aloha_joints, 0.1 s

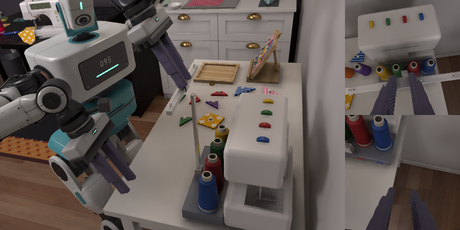R joints 102 70 -81 119 -88 84 29, 469 -277 180, 40 15 -91, 36 -93 0, 30. L joints 136 -11 -100 53 -69 98 78, 504 -62 358, 43 14 -89, 30 -95 -1, 24. Torso joints 273. Base. Camera 900 -585 703, -53 63 -56, 80 59 -11
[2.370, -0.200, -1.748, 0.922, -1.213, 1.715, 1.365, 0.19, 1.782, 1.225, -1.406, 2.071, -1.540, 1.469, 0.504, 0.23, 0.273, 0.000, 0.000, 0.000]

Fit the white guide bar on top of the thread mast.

[2.367, -0.210, -1.746, 0.914, -1.213, 1.711, 1.367, 0.00, 1.782, 1.226, -1.405, 2.072, -1.540, 1.468, 0.503, 0.23, 0.273, 0.000, 0.000, 0.000]
